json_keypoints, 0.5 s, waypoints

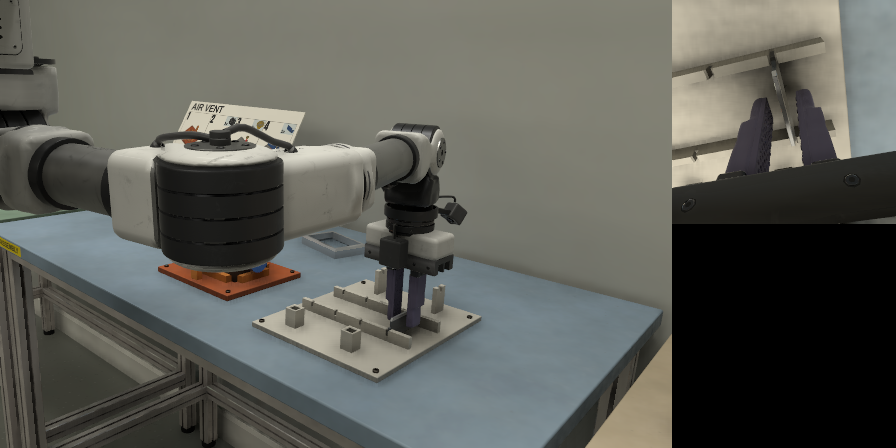R 596 -334 35, 0 -1 -100, -9 -100 1, 20. Base. Camera -67 -678 346, 79 56 -25, 58 -81 4
{"arm": {"points": [595.4, -333.0, 155.3, 597.3, -313.9, 35.2, 593.7, -353.9, 35.5]}, "base": [0.0, 0.0, 0.000]}

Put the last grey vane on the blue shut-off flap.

{"arm": {"points": [595.4, -333.1, 156.4, 596.4, -323.9, 36.3, 594.6, -344.0, 36.4]}}
